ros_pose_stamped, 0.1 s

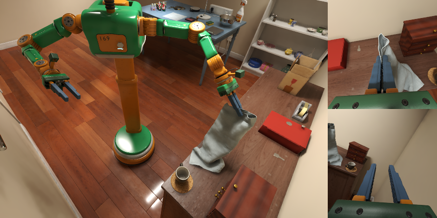R 463 -91 1146, 70 71 -5, 67 -65 35, 30. L 465 556 1067, 60 48 -64, 63 -78 0, 3. Camera 908 200 1554, -69 6 -72, 4 100 5
right_pose: {position: {x: 0.4631, y: -0.0911, z: 1.1460}, orientation: {x: -0.608, y: -0.393, z: -0.675, w: 0.146}}
right_gripper: {position: 0.0303}
left_pose: {position: {x: 0.4653, y: 0.5558, z: 1.0670}, orientation: {x: -0.852, y: -0.302, z: -0.403, w: 0.141}}
left_gripper: {position: 0.0026}

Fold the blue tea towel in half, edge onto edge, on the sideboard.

right_pose: {position: {x: 0.4631, y: -0.0912, z: 1.1461}, orientation: {x: -0.608, y: -0.392, z: -0.675, w: 0.147}}
left_pose: {position: {x: 0.4530, y: 0.5680, z: 1.0501}, orientation: {x: -0.847, y: -0.314, z: -0.403, w: 0.147}}
left_gripper: {position: 0.0000}
